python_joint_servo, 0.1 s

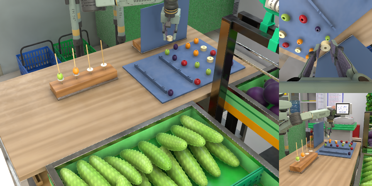R joints 10 112 -84 89 -55 95 103, 592 339 137, -23 6 -97, -35 -94 2, 30. Torso joints 588. Base. Camera 2050 -5 934, -79 10 -61, 14 99 -1
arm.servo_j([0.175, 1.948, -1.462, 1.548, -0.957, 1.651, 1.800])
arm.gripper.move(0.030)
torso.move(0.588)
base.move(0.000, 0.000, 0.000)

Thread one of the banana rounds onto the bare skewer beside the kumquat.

arm.servo_j([0.326, 1.964, -1.389, 1.624, -0.975, 1.667, 2.041])
arm.gripper.move(0.026)
